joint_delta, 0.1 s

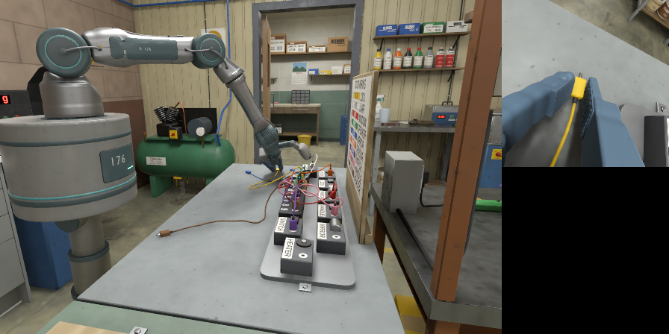R joints -38 81 68 -78 -30 -151, 559 572 883, 11 71 -69, 98 2 18, 15. Torso joints 411. Base. Camera 735 -749 1237, -22 94 -25, 97 22 -2

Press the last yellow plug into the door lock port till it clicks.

R505454564530515510485 B500500500
